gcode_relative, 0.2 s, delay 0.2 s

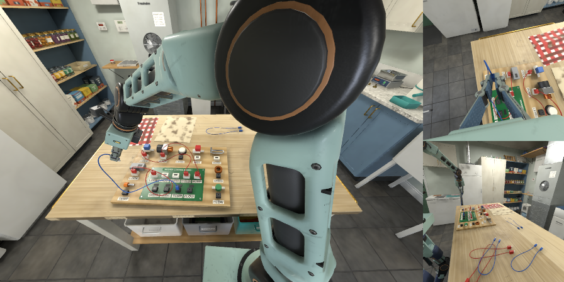R 328 513 284, 4 57 -82, 99 8 11, 9. Base. Camera 2 140 675, 73 5 -68, 6 -100 0

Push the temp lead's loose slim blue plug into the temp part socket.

G91 G1 X-2.7 Y18.9 Z-49.1 A4.5 B2.4 C-0.6 S0.0
